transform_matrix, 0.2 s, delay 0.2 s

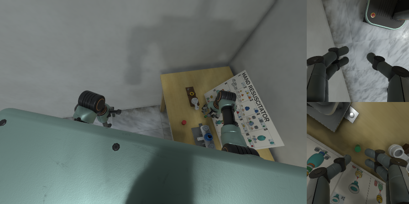R 474 -285 768, 0 0 -100, 51 86 0, 25, tips 0 -21 146, 12 21 146, -12 21 146. L 272 276 918, 0 0 -100, -99 -17 0, 34, tips 0 26 145, 12 -25 147, -12 -25 146. Base. Camera 111 12 1605, 41 8 -91, 20 -98 0
right matrix: -0.861 0.509 -0.001 0.474 0.509 0.861 0.000 -0.285 0.001 -0.001 -1.000 0.768; gripper: 0.025; thumb: 0.000 -0.021 0.146; index: 0.012 0.021 0.146; middle: -0.012 0.021 0.146
left matrix: 0.172 -0.985 0.003 0.272 -0.985 -0.172 0.002 0.276 -0.001 -0.003 -1.000 0.918; gripper: 0.034; thumb: 0.000 0.026 0.145; index: 0.012 -0.025 0.147; middle: -0.012 -0.025 0.146
base: 0.000 0.000 0.000

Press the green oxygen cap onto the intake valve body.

right matrix: -0.823 0.568 -0.002 0.472 0.568 0.823 0.000 -0.285 0.001 -0.001 -1.000 0.742; gripper: 0.022; thumb: 0.000 -0.020 0.146; index: 0.012 0.019 0.146; middle: -0.012 0.019 0.146
left matrix: 0.172 -0.985 0.003 0.272 -0.985 -0.172 0.002 0.277 -0.002 -0.004 -1.000 0.918; thumb: 0.000 0.026 0.146
base: 0.000 0.000 0.001
